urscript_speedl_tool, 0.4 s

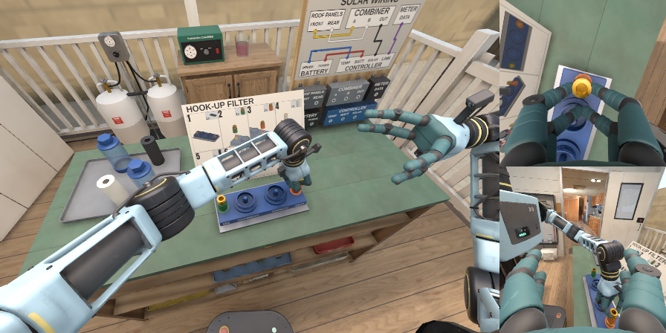R 251 251 268, -99 7 -12, -12 -6 99, 112, tips 19 -66 131, 19 66 131, -19 66 131, -19 -66 131. L 144 512 372, 22 96 15, 49 2 -87, 18, tips 18 16 131, 19 -19 132, -19 -6 127, -19 4 127. Base. Camera 1486, 0 76 65, 100 0 0

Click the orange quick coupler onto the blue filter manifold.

speedl(in_tool([0.000, 0.000, 0.000, 0.00, 0.00, 0.00]), a=5) # right
rq_move(0) # right
set_thumb([0.000, 0.000, 0.000]) # right
set_index([0.000, 0.000, 0.000]) # right
set_middle([0.000, 0.000, 0.000]) # right
set_ring([0.000, 0.000, 0.000]) # right
speedl(in_tool([-0.010, 0.000, 0.042, 0.00, 0.00, 0.00]), a=5) # left
rq_move(246) # left
set_thumb([0.000, 0.000, 0.000]) # left
set_index([0.000, 0.000, 0.000]) # left
set_middle([0.000, 0.000, 0.000]) # left
set_ring([0.000, 0.000, 0.000]) # left
set_base([0.000, 0.000, 0.000])
